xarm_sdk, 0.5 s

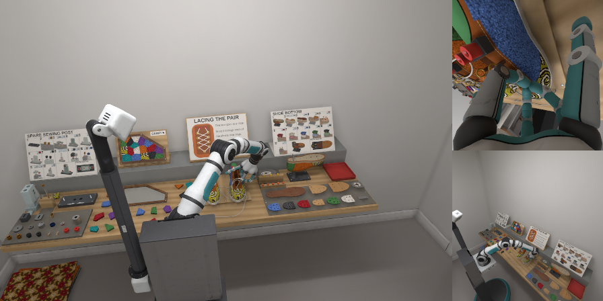R 592 -319 96, 9 45 -89, -98 -12 -16, 1, tips 0 -7 132, 99 -32 140, 6 7 133, -6 6 133, -99 -32 140. Base. Camera -838 -131 1203, 85 -6 -53, -10 -99 -5
arm.set_servo_cartesian([592.5, -318.8, 95.8, -170.0, 25.2, -78.6])
arm.set_gripper_position(7)
arm.move_thumb(0.0, -7.4, 131.9)
arm.move_index(99.1, -32.3, 140.3)
arm.move_middle(6.3, 7.3, 132.7)
arm.move_ring(-6.3, 6.5, 133.1)
arm.move_little(-98.7, -32.0, 140.1)
base.move(0.0, 0.0, 0.0)

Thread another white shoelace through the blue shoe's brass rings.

arm.set_servo_cartesian([590.3, -339.4, 116.1, -169.8, 24.0, -81.2])
arm.set_gripper_position(2)
arm.move_thumb(0.0, -3.6, 128.2)
arm.move_index(93.9, -30.6, 142.6)
arm.move_middle(2.2, 2.3, 128.6)
arm.move_ring(-2.4, 2.9, 128.2)
arm.move_little(-89.5, -29.1, 145.5)
base.move(0.0, 0.1, 0.0)
